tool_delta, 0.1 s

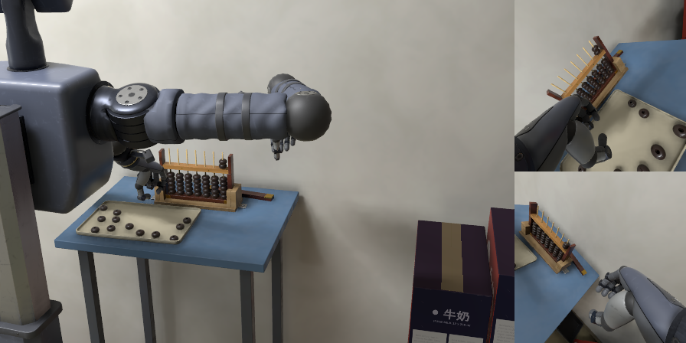R 37 630 1614, 0 100 0, 1 0 100, 33, tips 15 23 125, 21 71 125, 4 71 126, -12 72 122, -28 73 109. L -302 777 1659, 0 100 0, -58 0 -82, 14, tips 18 -26 106, 18 -68 108, 7 -43 74, -10 -41 66, -22 -40 59. Camera 1707, -1 39 92, 100 2 0

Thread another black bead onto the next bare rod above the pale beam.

R499500500500500500499t500500500i500500500m500500500r500500500l500500500 L481537527500500505501t500499500i500500500m500500499r500500500l501501501
